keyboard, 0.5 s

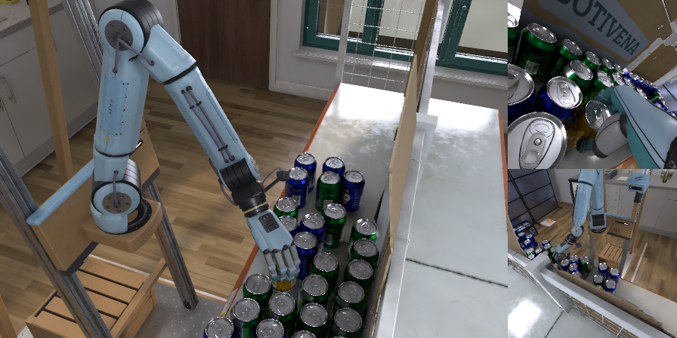R 64 821 675, 11 98 -16, 55 -19 -81, 59, tips 15 10 125, 21 85 125, 3 83 125, -12 78 121, -28 80 109. Camera 901, 0 62 78, 100 0 0

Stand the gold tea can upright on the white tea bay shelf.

> a6 r87 x15
